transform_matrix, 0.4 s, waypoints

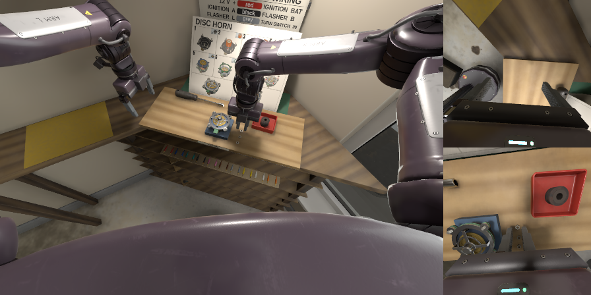R 523 -121 53, 0 0 -100, -40 -92 0, 19. L 625 248 114, 0 0 -100, 92 -40 0, 110. Base. Camera 125 -5 590, 50 -5 -86, -9 -100 0
right matrix: 0.918 -0.397 0.004 0.523 -0.397 -0.918 0.002 -0.121 0.003 -0.003 -1.000 0.053; gripper: 0.019
left matrix: 0.400 0.917 0.003 0.625 0.917 -0.400 0.001 0.248 0.002 0.002 -1.000 0.114; gripper: 0.110
base: 0.000 0.000 0.000

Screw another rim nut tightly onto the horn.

right matrix: 0.919 -0.395 0.005 0.522 -0.395 -0.919 0.003 -0.121 0.004 -0.004 -1.000 0.031
left matrix: 0.400 0.917 0.003 0.625 0.917 -0.400 0.003 0.247 0.004 0.001 -1.000 0.114
